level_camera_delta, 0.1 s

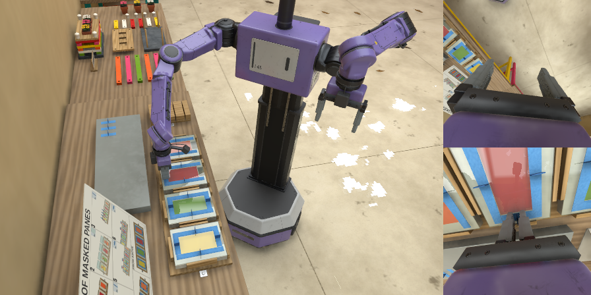R -196 1038 963, 0 100 0, 23 0 -97, 13. L 341 630 801, 0 100 0, 89 0 -46, 94. Base. Camera 1054, 2 68 73, 100 -2 0

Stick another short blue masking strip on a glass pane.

R500499500500500500487 L500500500
